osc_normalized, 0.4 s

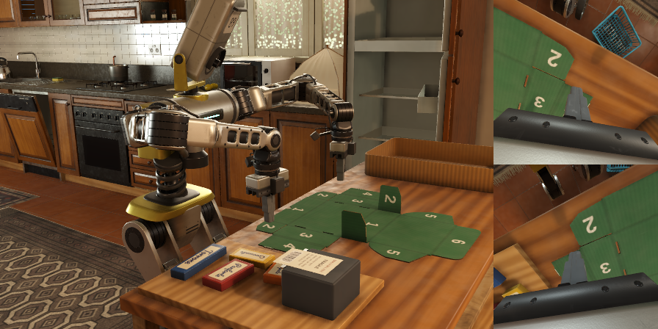R 371 -101 912, 1 3 -100, 21 98 3, 0. L 371 327 912, 1 -3 -100, -21 98 -3, 0. Base. Camera 1086 -1204 1405, -56 79 -26, 82 57 -3

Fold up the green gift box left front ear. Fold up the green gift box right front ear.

[-0.084, -0.041, -0.068, -0.035, 0.001, -0.001, 1.00, -0.084, 0.032, -0.071, 0.032, -0.007, 0.000, 1.00, 0.000, 0.000, 0.000]
